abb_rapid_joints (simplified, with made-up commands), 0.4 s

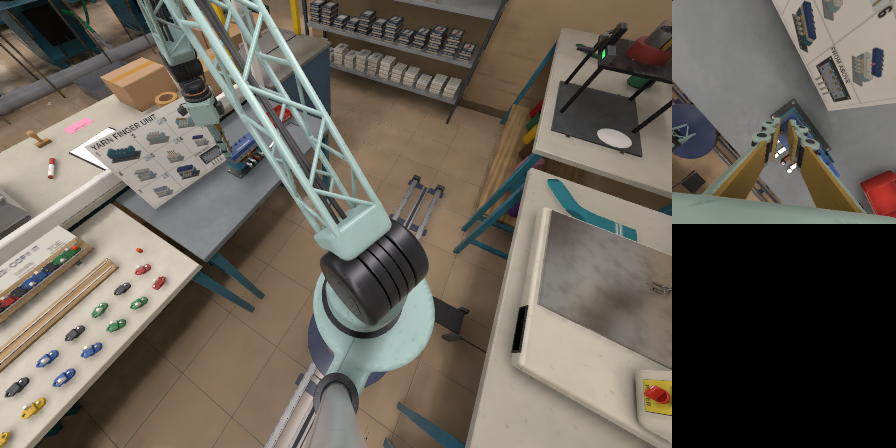R joints 19 50 93 0 37 -64, 823 -280 961, -1 0 -100, 70 -71 -1, 15. Torso joints 240. Base. Camera 15 153 1653, 26 -44 -86, -86 -51 0
MoveAbsJ [19.4,50.1,93.3,0.0,37.0,-64.2], v10, fine, tool0;
g_MoveTo 14.9;
Set_torso [239.9];
Set_base [0.0,0.0,0.0];

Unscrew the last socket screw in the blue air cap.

MoveAbsJ [20.9,49.1,96.0,0.1,34.7,-65.8], v80, fine, tool0;
g_MoveTo 13.0;
Set_base [0.1,-0.2,-0.1];
